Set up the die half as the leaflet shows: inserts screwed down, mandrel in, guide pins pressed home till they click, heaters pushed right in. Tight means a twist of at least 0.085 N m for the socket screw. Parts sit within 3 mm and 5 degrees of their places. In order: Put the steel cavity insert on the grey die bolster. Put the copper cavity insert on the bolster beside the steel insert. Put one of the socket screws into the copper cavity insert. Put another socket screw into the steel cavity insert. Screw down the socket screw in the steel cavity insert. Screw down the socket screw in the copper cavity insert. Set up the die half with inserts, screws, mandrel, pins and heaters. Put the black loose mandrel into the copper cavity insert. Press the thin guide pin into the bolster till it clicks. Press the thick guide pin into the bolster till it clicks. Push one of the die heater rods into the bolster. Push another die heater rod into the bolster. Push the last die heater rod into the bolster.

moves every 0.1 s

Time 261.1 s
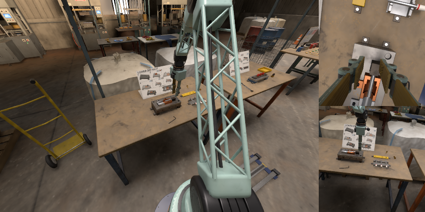C542 R537656472499600503553503415035e539493380

R529503544505482500500
R532513549506481500500
R531515549507481499500
R531513548508482499500
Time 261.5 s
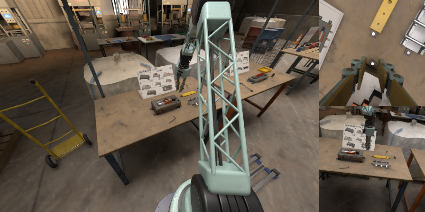C542 R550660491497600508574508433028e546503389

R531514549509481498500
R532513548509481497500
R531513548510481497500
R531514549510482496500
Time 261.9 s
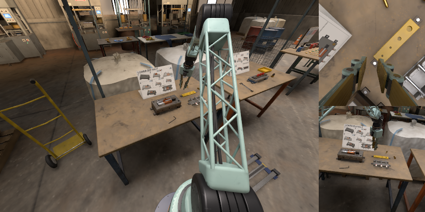C542 R562665511496599517589511456028e554516398

R532514549510482496500
R531514549509481495500
R532514549509481495500
R531514549510482494500
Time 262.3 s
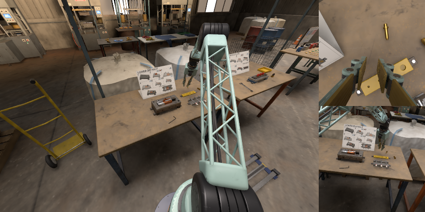C542 R575670531496597524598508483028e562532406

R531515548510483494500
R527516543509485494500
R521519536508487494500
R513521524507492496500
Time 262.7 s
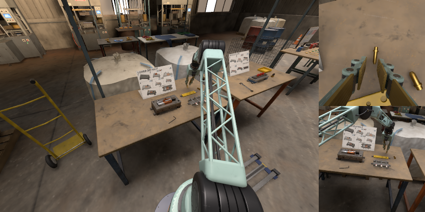C542 R585677547497595531600501505028e568550413

R506519513
R501512505
hold
hold
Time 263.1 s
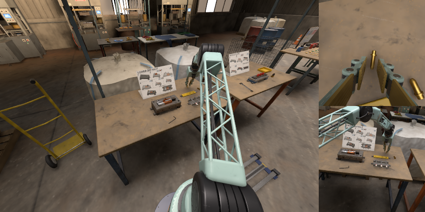C542 R586681549498594534600501506028e569555414

hold
R501509503501500500496
R501516505
R501520505
